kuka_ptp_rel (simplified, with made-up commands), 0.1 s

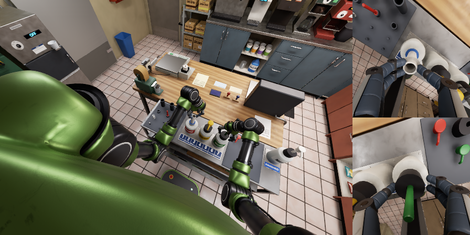R joints -4 9 99 39 -96 111, 524 -119 168, 0 0 -100, -14 -99 0, 61, tips 0 -39 146, 12 39 147, -12 39 147. L joints -7 10 112 28 -96 136, 521 124 240, -3 6 -100, 50 -86 -7, 20, tips 0 19 144, 12 -18 146, -12 -18 146. Torso joints 832. Base. Camera 92 32 933, 44 24 -86, 48 -88 0

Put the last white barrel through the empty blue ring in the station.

R: PTP_REL {A1 0.04, A2 1.03, A3 -1.37, A4 0.55, A5 -2.97, A6 -3.77}
R: GRIP(58.3)
R: SET_thumb({thumb_x 0.0, thumb_y -8.1, thumb_z 1.0})
R: SET_index({index_x 0.0, index_y 5.6, index_z 1.0})
R: SET_middle({middle_x 0.0, middle_y 5.6, middle_z 1.0})
L: PTP_REL {A1 -0.05, A2 -0.04, A3 0.10, A4 -0.03, A5 -0.02, A6 0.05}
L: GRIP(5.1)
